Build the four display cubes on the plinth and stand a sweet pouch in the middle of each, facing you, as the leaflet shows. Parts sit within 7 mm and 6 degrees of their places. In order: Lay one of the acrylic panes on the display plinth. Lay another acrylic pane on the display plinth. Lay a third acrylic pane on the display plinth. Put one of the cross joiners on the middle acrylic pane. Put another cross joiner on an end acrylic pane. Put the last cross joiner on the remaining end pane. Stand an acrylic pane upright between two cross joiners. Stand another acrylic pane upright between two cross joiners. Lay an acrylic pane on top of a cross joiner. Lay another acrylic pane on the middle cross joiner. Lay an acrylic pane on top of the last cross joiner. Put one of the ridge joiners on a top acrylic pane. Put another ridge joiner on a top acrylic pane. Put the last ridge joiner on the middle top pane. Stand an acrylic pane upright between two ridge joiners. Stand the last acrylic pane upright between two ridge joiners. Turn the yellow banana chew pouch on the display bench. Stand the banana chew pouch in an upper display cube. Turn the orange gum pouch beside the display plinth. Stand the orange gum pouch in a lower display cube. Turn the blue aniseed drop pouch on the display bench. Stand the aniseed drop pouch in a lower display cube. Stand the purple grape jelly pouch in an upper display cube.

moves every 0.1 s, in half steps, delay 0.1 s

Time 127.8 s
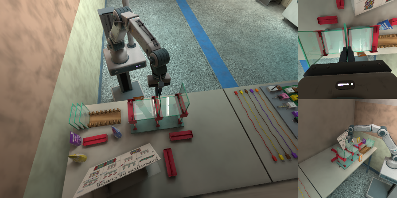C558 R511662357502599484401500486003e463598441

hold
hold
R498500501
hold
hold
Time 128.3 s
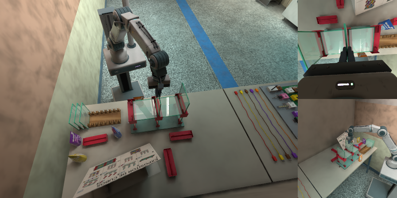C558 R511663357502599484401500486003e463598441

R500498500
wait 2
R500502500
R499504503
R499506503500502500500
R499506503
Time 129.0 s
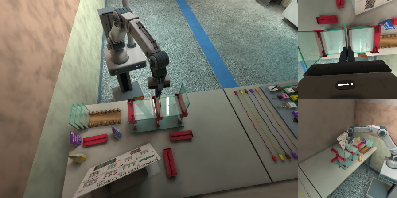C558 R511664357502599484401500486003e463598441

R500508500
R500510500
R500510500
R500510500
